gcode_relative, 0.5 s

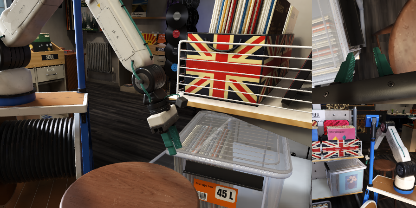R 654 526 380, 23 33 -92, 79 -61 -2, 38. Camera 1333 303 726, -93 22 -28, 22 97 2

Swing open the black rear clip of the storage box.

G91 G1 X-109.3 Y-26.1 Z-10.6 A1.7 B1.9 C0.4 S41.1
